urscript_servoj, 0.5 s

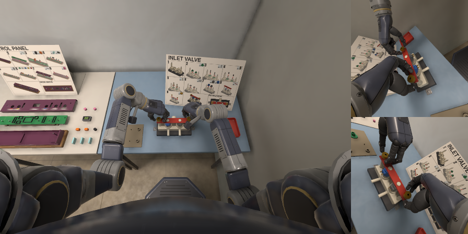R joints -5 3 -8 91 14 -60 -23, 454 -71 130, -1 1 -100, 84 54 0, 31, tips 15 24 124, 24 70 126, 6 70 126, -10 40 66, -21 39 60. L joints 3 19 -6 74 39 -88 -84, 451 85 130, 0 0 -100, -6 100 0, 32, tips 15 -24 124, 24 -70 125, 6 -70 125, -10 -40 66, -22 -39 59. Torso joints 775. Base. Head 0 62. Camera 97 0 817, 47 0 -88, 0 -100 0
servoj([-0.0933, 0.0520, -0.1329, 1.5939, 0.2503, -1.0445, -0.3999]) # right
rq_move(173) # right
set_thumb([0.015, 0.024, 0.124]) # right
set_index([0.024, 0.070, 0.126]) # right
set_middle([0.006, 0.070, 0.126]) # right
set_ring([-0.010, 0.040, 0.066]) # right
set_little([-0.021, 0.039, 0.060]) # right
servoj([0.0505, 0.3290, -0.1079, 1.2841, 0.6772, -1.5318, -1.4591]) # left
rq_move(171) # left
set_thumb([0.015, -0.024, 0.124]) # left
set_index([0.024, -0.070, 0.125]) # left
set_middle([0.006, -0.070, 0.125]) # left
set_ring([-0.010, -0.040, 0.066]) # left
set_little([-0.022, -0.039, 0.059]) # left
set_torso([0.775])
set_base([0.000, 0.000, 0.0000])
set_head([-0.0004, 1.0807])

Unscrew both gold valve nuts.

servoj([-0.2896, 0.0789, -0.2704, 1.5686, -0.4710, -1.2118, 0.8910]) # right
rq_move(172) # right
set_ring([-0.010, 0.040, 0.065]) # right
set_little([-0.021, 0.039, 0.059]) # right
servoj([0.0165, 0.6455, -0.2862, 0.8546, 0.7202, -1.8294, -2.1077]) # left
rq_move(170) # left
set_thumb([0.014, -0.023, 0.124]) # left
set_little([-0.021, -0.038, 0.059]) # left
set_base([0.000, 0.000, 0.0001])
set_head([-0.0028, 1.0796])
